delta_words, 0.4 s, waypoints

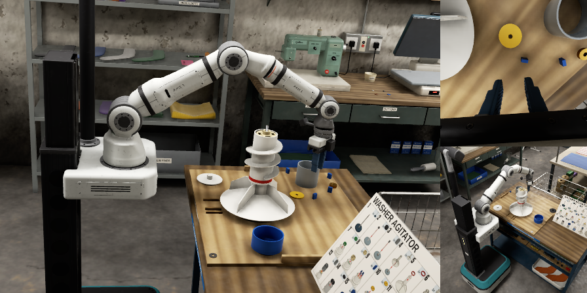R 413 766 1787, -1 100 0, 63 0 78, 31. Base. Camera 917, 3 37 93, 100 -9 0

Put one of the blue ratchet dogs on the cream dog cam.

R right 14 down 87 away 23 cw 13 tipright 1 B500500500
